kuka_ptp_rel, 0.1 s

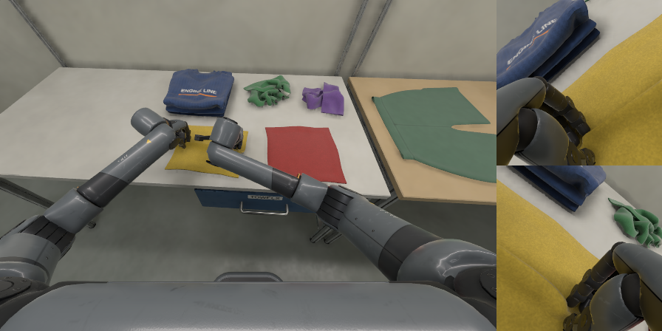R joints 42 8 -57 79 4 -82 74, 602 66 839, 1 1 -100, 99 -14 1, 9, tips 16 29 124, 24 54 126, 6 56 125, -13 55 121. L joints 23 46 -32 97 33 -59 31, 632 257 839, 1 0 -100, -99 14 -1, 13, tips 17 -30 124, 25 -61 125, 6 -58 125, -14 -59 121. Torso joints 658. Base. Head 0 55. Camera 120 0 1402, 58 0 -82, 0 -100 0

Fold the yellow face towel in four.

R: GRIP(0.0)
R: SET_index({index_x 0.9, index_y 2.9, index_z 1.0})
R: SET_middle({middle_x 0.0, middle_y -1.2, middle_z 0.1})
R: SET_ring({ring_x 0.1, ring_y -1.4, ring_z 0.1})
L: GRIP(0.0)
L: SET_index({index_x -0.1, index_y 1.3, index_z 0.1})
L: SET_middle({middle_x 0.0, middle_y 1.4, middle_z 0.0})
L: SET_ring({ring_x 0.1, ring_y 1.2, ring_z 0.0})
